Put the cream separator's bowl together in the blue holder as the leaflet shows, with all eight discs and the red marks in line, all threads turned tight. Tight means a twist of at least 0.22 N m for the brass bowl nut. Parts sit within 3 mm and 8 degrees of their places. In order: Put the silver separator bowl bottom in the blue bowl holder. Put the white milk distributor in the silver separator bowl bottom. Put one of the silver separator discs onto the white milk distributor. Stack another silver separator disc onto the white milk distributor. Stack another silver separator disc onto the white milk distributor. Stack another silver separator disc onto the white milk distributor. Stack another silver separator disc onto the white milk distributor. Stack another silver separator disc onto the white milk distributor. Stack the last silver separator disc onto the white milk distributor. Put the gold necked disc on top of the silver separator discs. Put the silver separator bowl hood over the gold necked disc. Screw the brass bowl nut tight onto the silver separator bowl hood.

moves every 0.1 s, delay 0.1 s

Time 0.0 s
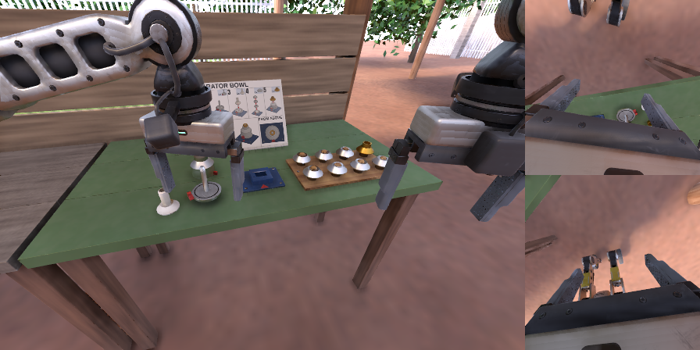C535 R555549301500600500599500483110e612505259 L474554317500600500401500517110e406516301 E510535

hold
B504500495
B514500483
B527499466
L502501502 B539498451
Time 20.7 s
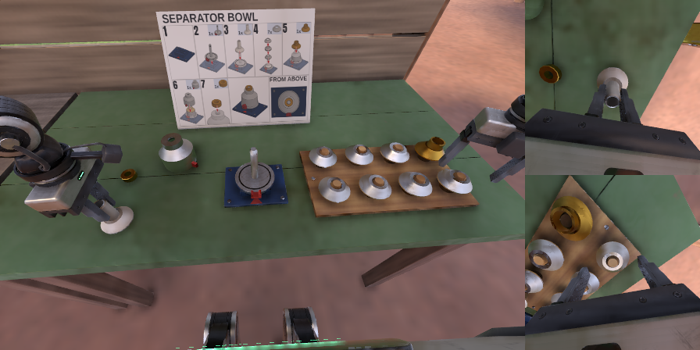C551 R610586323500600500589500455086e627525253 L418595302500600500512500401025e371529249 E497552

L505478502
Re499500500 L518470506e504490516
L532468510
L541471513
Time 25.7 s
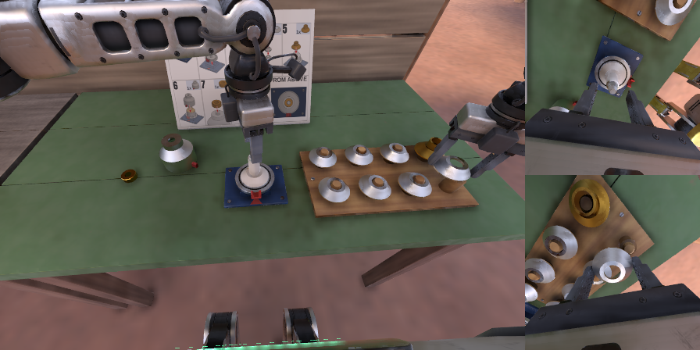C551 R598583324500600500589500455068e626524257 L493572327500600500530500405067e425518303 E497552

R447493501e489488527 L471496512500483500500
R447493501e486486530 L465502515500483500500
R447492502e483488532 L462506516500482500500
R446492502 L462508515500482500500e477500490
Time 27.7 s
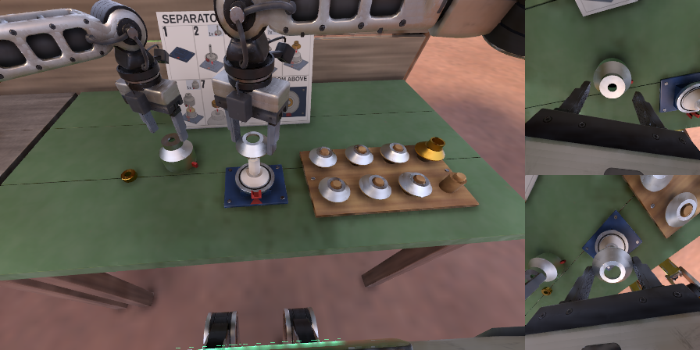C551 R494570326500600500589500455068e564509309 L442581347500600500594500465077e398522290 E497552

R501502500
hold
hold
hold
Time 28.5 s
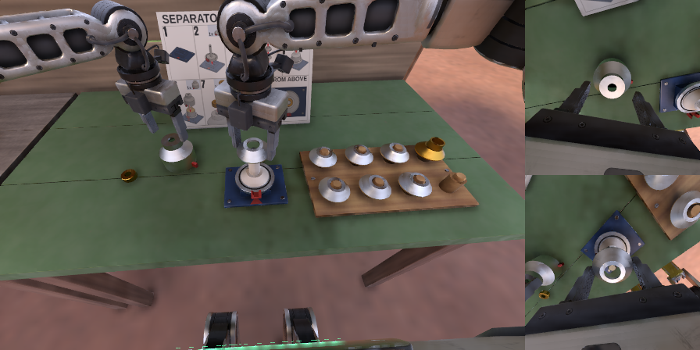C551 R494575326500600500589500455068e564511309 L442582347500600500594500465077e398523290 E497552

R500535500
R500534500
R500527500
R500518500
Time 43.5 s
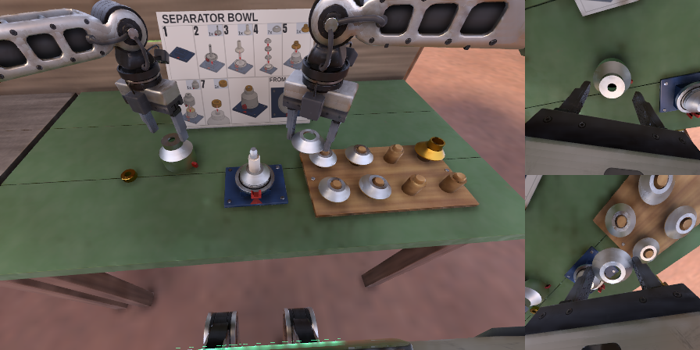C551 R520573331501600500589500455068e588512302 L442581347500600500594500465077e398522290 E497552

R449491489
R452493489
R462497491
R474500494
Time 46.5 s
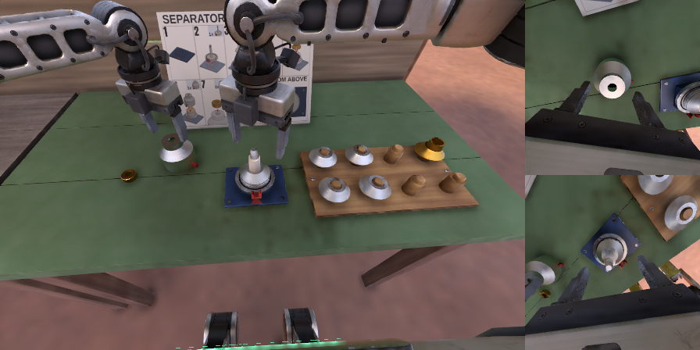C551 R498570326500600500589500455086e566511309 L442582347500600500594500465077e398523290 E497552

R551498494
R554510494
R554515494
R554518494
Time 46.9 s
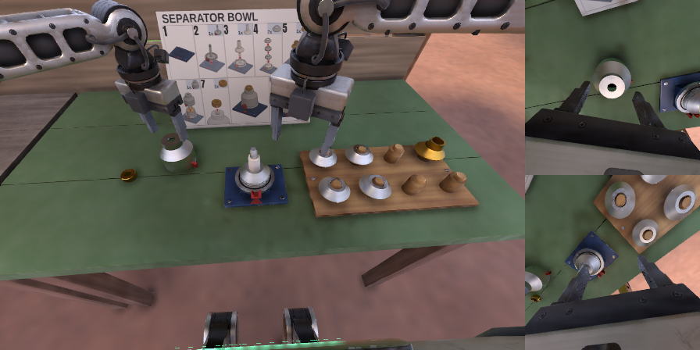C551 R519569324500600500589500455086e585509303 L442581347500600500594500465077e398522290 E497552

R554518494
R554517494e540510469
R553517494
R552517494
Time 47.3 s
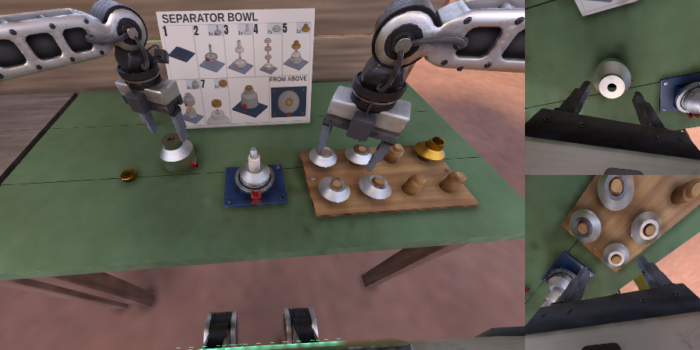C551 R545577321500600500589500455086e609515287 L442581347500600500594500465077e398522290 E497552

R550518494
R538517496
R524515497
R511511499
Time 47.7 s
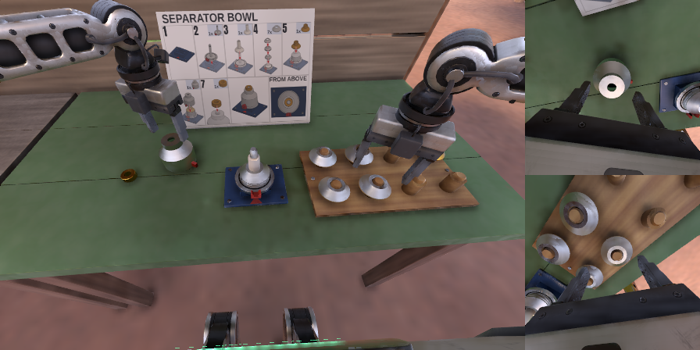C551 R562584319500600500589500455086e618521275 L442581347500600500594500465077e398522290 E497552

R503507500
hold
R500502500
hold
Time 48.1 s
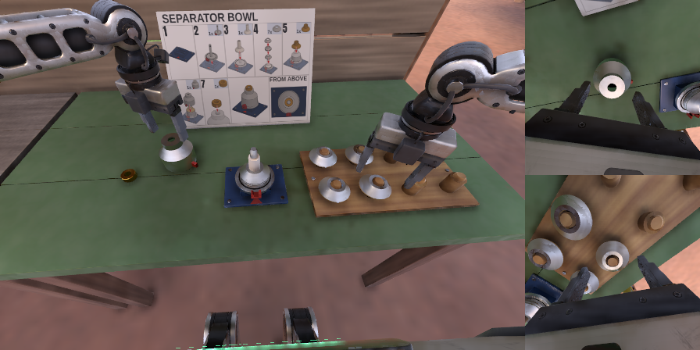C551 R563586319500600500589500455086e619521275 L442581347500600500594500465077e398522290 E497552

hold
hold
R500508501
R501517501
R501521501
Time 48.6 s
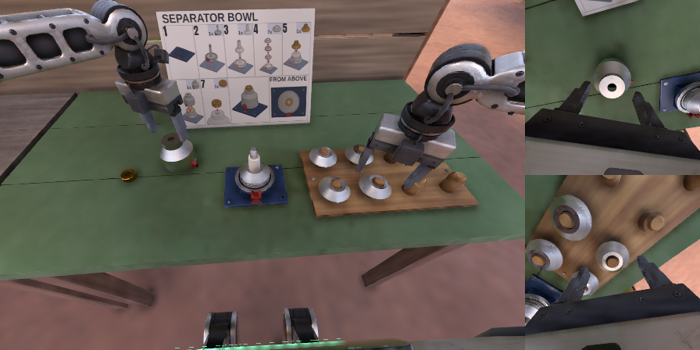C551 R563589319500600500589500455086e619523275 L442581347500600500594500465077e398522290 E497552

R500518501
R500512500
R500506500
R500502500e499497501
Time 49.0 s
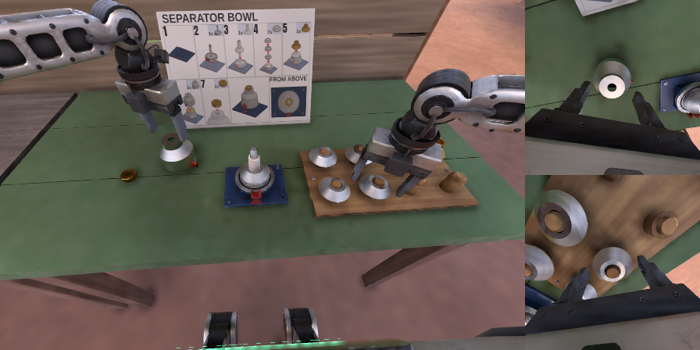C551 R563595319500600500589500455086e618524276 L442581347500600500594500465077e398522290 E497552

hold
hold
R500500500500500500473
hold
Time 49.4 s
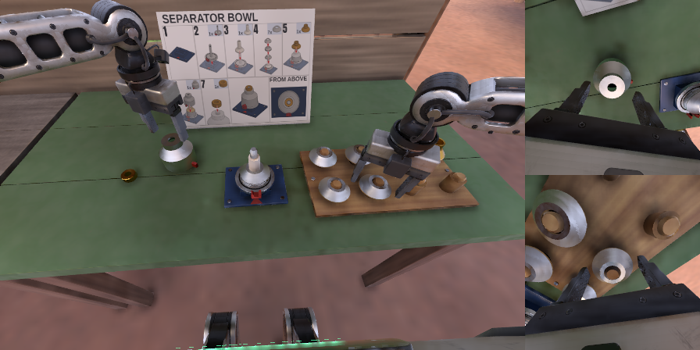C551 R563596319500600500589500455086e618524276 L442581347500600500594500465077e398522290 E497552

hold
hold
hold
hold
R499489500
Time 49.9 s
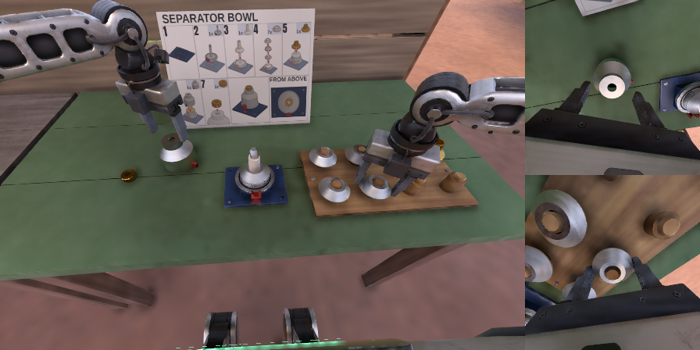C551 R563596319500600500589500455068e618524276 L442581347500600500594500465077e398522290 E497552

R496478500
R484470502
R469468503
R457472504
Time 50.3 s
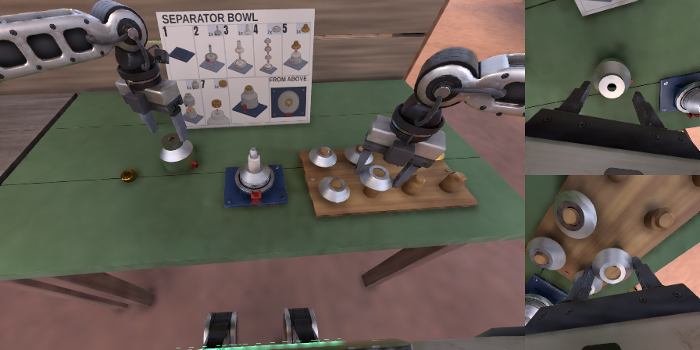C551 R556584320500600500589500455068e615520280 L442581347500600500594500465077e398522290 E497552

R450479504e470484534
R448483505
R448483505
R448484505
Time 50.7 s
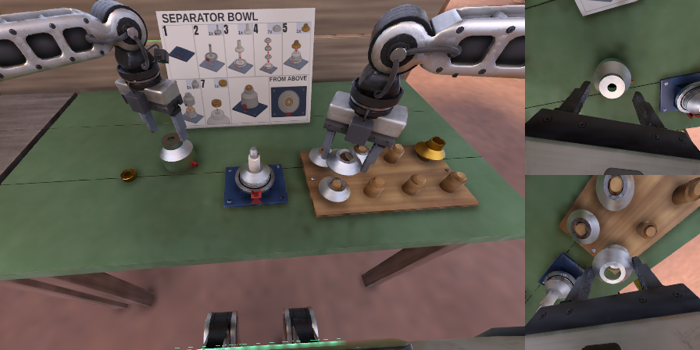C551 R534576322501600500589499455068e600514294 L442581347500600500594500465077e398522290 E497552

R448484505
R448485505e455488523
R447486505e454488519
R447491505
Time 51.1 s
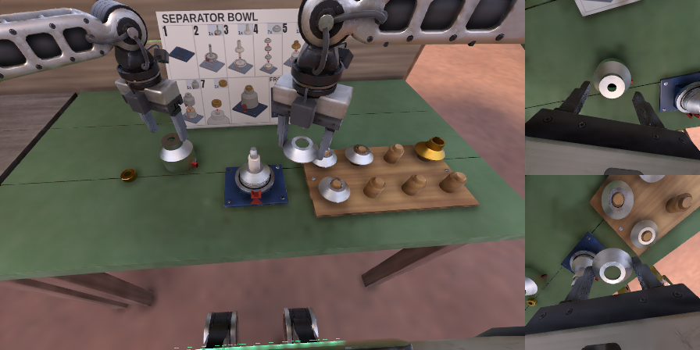C551 R515570324501600500589499455068e586510303 L442581347500600500594500465077e398522290 E497552

R450496504
R461501503
R474505503
R488506502
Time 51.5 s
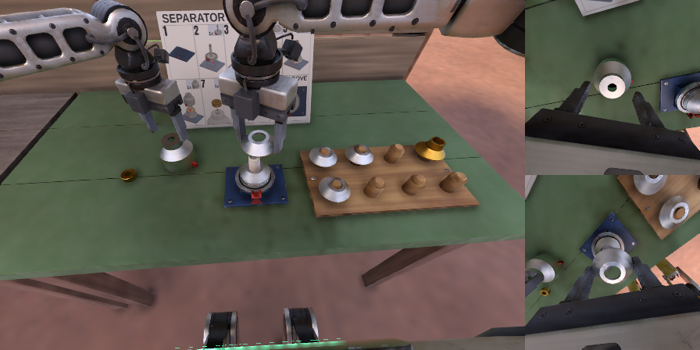C551 R496569325501600500589499455068e567509309 L442581347500600500594500465077e398522290 E497552

R497505501
R500503500
R500502500
hold
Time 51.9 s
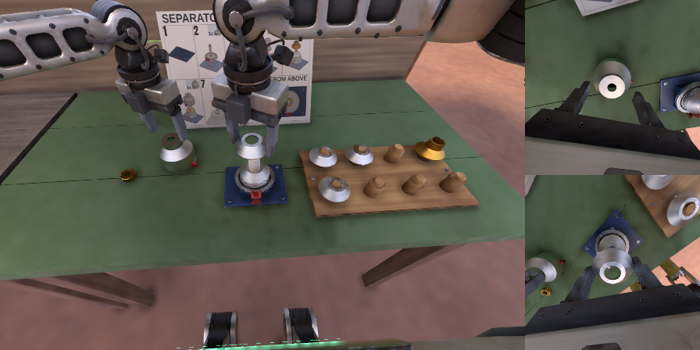C551 R494571325500600500589500455068e564510309 L442581347500600500594500465077e398522290 E497552

hold
hold
R501510501
R502521503
R502533502
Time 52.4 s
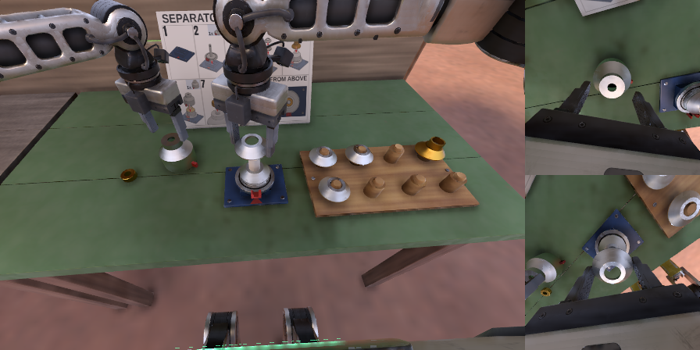C551 R494574326500600500589500455068e564512310 L442581347500600500594500465077e398522290 E497552

R501538501
R500534500
R500525500
R499514500
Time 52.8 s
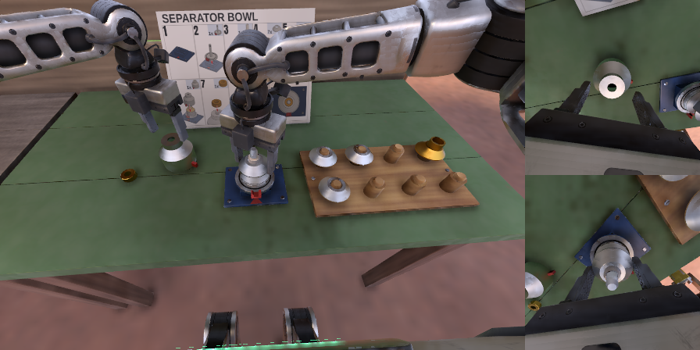C551 R494588326500600500589500455068e563520311 L442581347500600500594500465077e398522290 E497552

R500507500500500500514
hold
hold
hold
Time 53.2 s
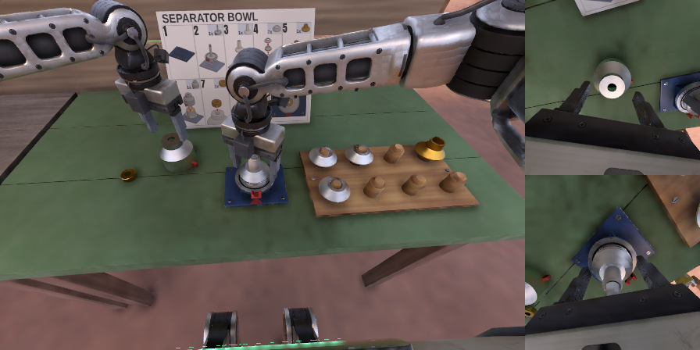C551 R494591326500600500589500455082e563521311 L442581347500600500594500465077e398522290 E497552

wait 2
R500489500
R500476500e501483498
R500461500
R502452500500500500504
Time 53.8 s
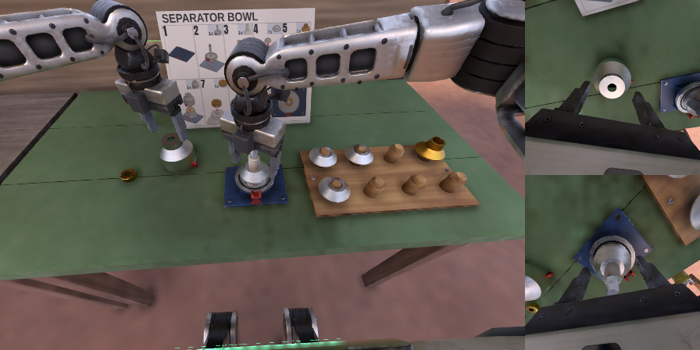C551 R494586326500600500589500455082e563517311 L442581347500600500594500465077e398522290 E497552

R514453504
R528462508
R542482511
R549500512
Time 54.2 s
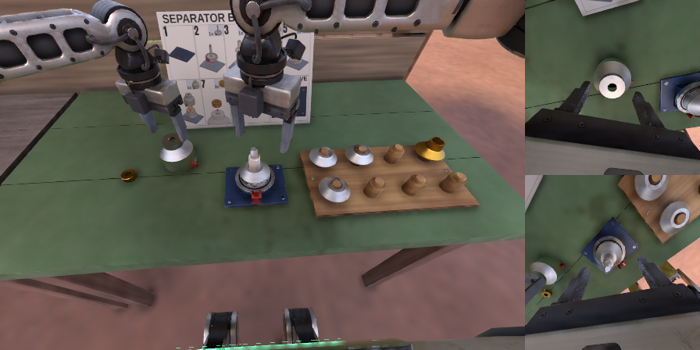C551 R500567328500600500589500455086e570508308 L442581347500600500594500465077e398522290 E497552

R552511513
R552515514
R552517514
R552517514e533510483
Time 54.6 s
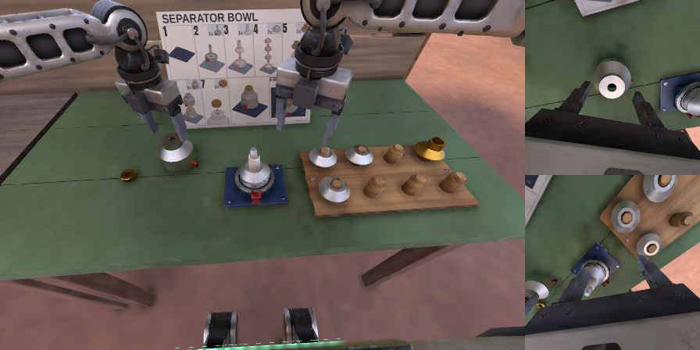C551 R522570334500600500589500455086e587512303 L442581347500600500594500465077e398522290 E497552

R552517513e531507481
R551517513
R550518513
R548518513
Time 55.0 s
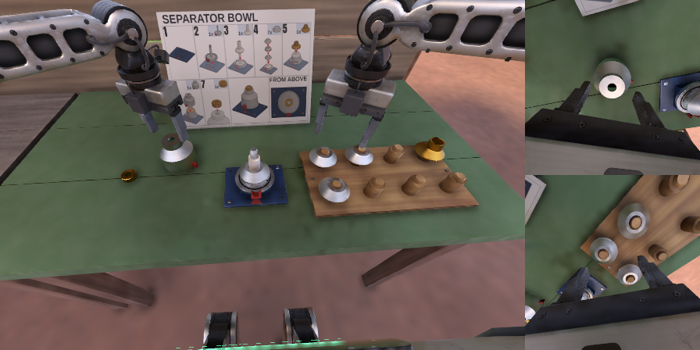C551 R547578340500600500589500455086e603517293 L442582347500600500594500465077e398523290 E497552

R536517510
R523515506
R510511503
R503506501
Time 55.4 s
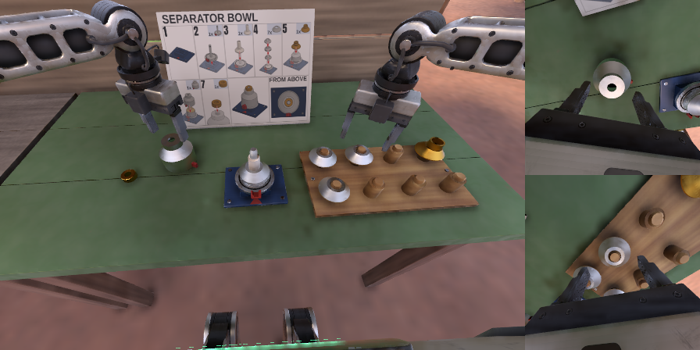C551 R560585344500600500589500455086e607520290 L442582347500600500594500465077e398522290 E497552

R500503500
hold
hold
hold
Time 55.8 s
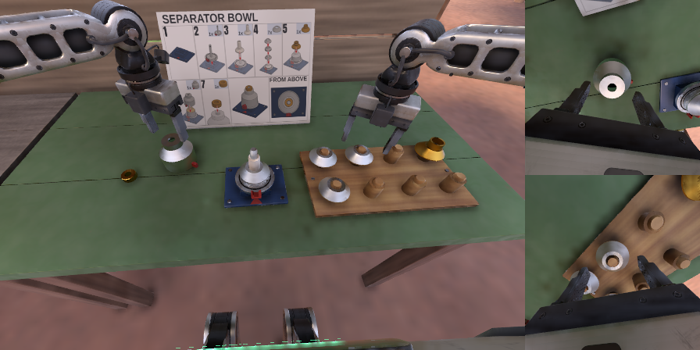C551 R561587344500600500589500455086e607521290 L442582347500600500594500465077e398522290 E497552

R500509501
R501517501
R501521500
R500518500
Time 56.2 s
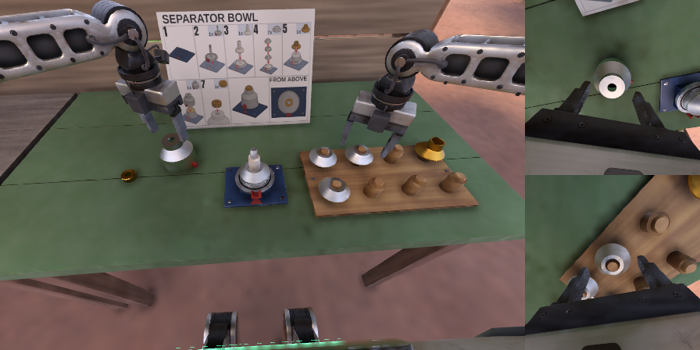C551 R561592344500600500589500455086e607523290 L442582347500600500594500465077e398522290 E497552

R500513500
R500506501
R500502500
hold
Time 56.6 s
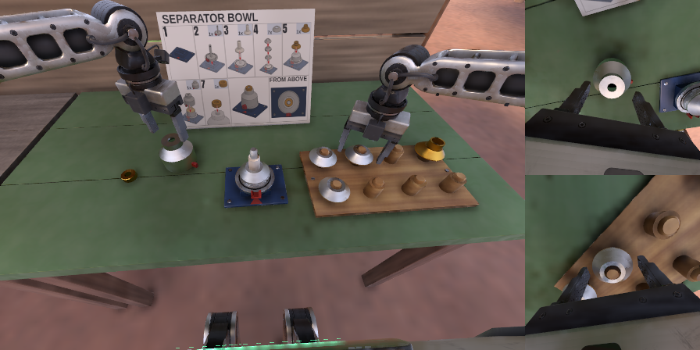C551 R561596344500600500589500455086e606525291 L442582347500600500594500465077e398522290 E497552

R500500500500500500473
R500500500
hold
hold
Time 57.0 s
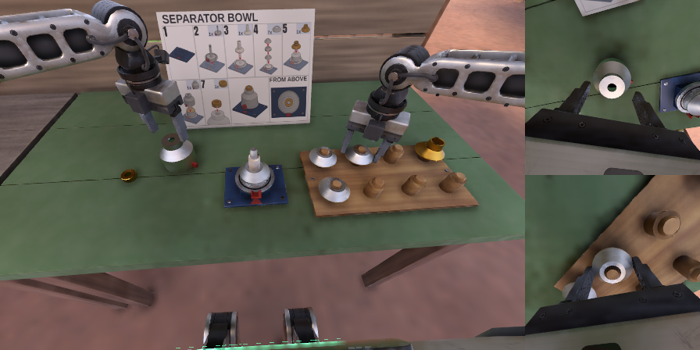C551 R561596344500600500589500455068e606525291 L442582347500600500594500465077e398522290 E497552

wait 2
R499489500
R496478499
R484469496e496483502
R470467492e490483508
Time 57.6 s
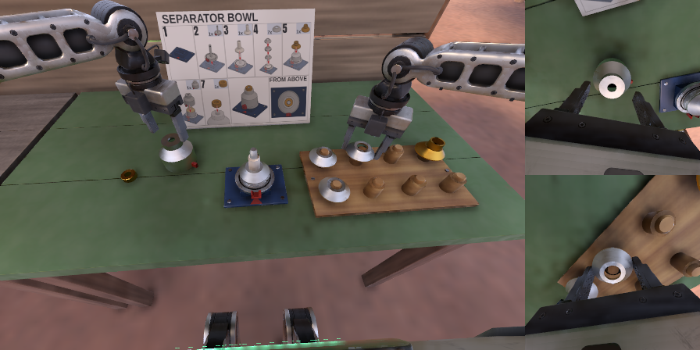C551 R560591344500600500589500455068e607523290 L442582347500600500594500465077e398522290 E497552

R458472489e485486512
R452479487e479488516
R450483486
R449483486
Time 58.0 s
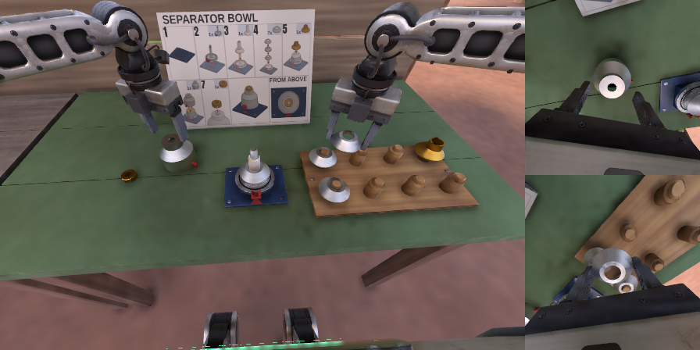C551 R544580340500600500589500455068e600517295 L442582347500600500594500465077e398523290 E497552

R450484486
R450485486
R449485486
R449486486e460488514
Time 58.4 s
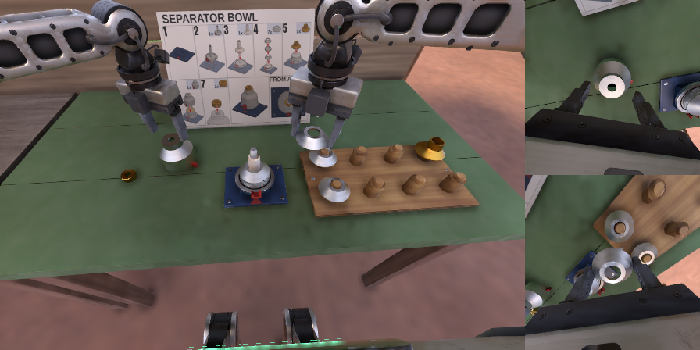C551 R522573333501600500589499455068e587513303 L442581347500600500594500465077e398522290 E497552

R449491486
R451496487
R462502490
R475505493
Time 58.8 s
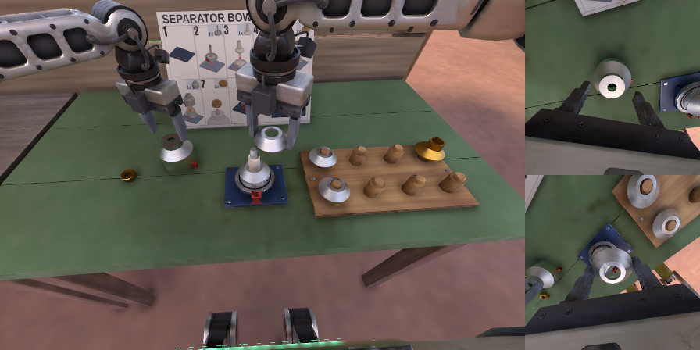C551 R498568327501600500589499455068e567509309 L442581347500600500594500465077e398522290 E497552

R488506497
R496504499
R500503500
hold
